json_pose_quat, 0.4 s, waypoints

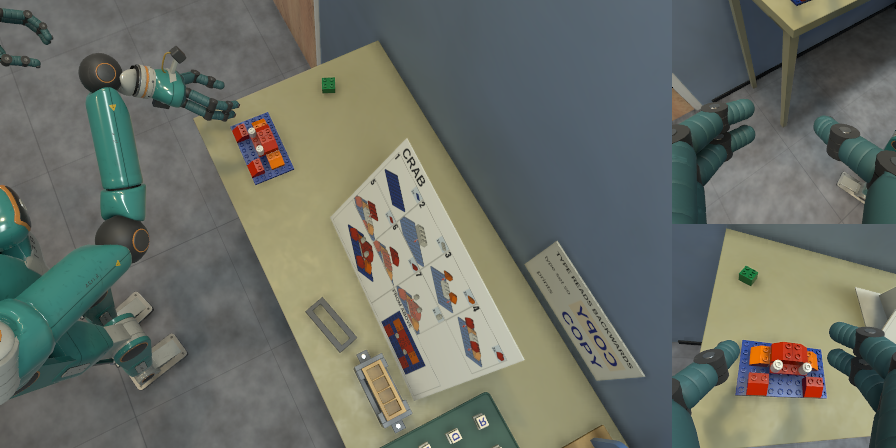R 602 -24 172, 70 -43 -58, -28 -90 33, 69, tips 0 -44 145, 12 42 146, -12 42 147. L 390 345 153, 45 -62 -64, -81 -58 -1, 45, tips 0 32 145, 12 -31 146, -12 -31 147. Base. Camera 368 -608 1130, 22 23 -95, 73 -68 0
{"right": {"position": [0.602, -0.024, 0.172], "rotation": [0.213, 0.886, -0.058, 0.408], "gripper": 0.069, "thumb": [0.000, -0.044, 0.145], "index": [0.012, 0.042, 0.146], "middle": [-0.012, 0.042, 0.147]}, "left": {"position": [0.390, 0.345, 0.153], "rotation": [0.191, 0.805, -0.414, 0.380], "gripper": 0.045, "thumb": [0.000, 0.032, 0.145], "index": [0.012, -0.031, 0.146], "middle": [-0.012, -0.031, 0.147]}, "base": [0.000, 0.000, 0.000]}

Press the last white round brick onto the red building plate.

{"done": true}
